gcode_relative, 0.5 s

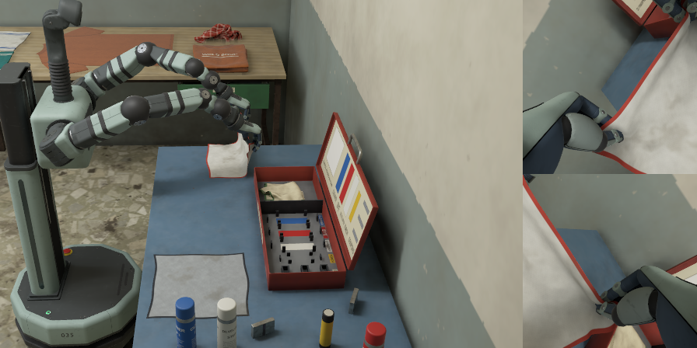R 704 -117 107, 13 2 -99, 96 24 13, 0, tips 12 37 104, 19 41 105, 4 39 106, -10 38 102. L 680 68 110, 14 1 -99, -98 11 -14, 0, tips 10 -35 104, 18 -41 105, 2 -39 106, -11 -38 102. Base. Camera 556 -1992 1132, 8 85 -52, 100 -8 3

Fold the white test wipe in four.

T1 G91 G1 X-0.2 Y10.1 Z-0.9 A0.3 B-0.4 C-2.3 S0.0
T2 G91 G1 X18.7 Y10.3 Z-0.4 A0.2 B-0.4 C-2.0 S0.0
